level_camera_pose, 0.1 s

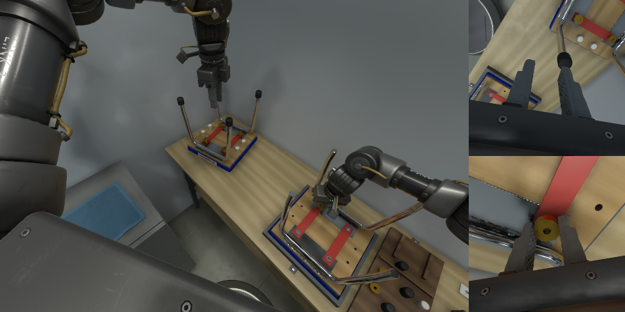R 335 679 325, 0 100 8, -99 -1 16, 27. L -58 343 525, 1 100 0, 34 0 94, 29. Base. Camera 753, 0 76 65, 100 0 0
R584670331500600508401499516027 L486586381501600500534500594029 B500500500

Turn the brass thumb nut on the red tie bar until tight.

R584670331500600508404497528042
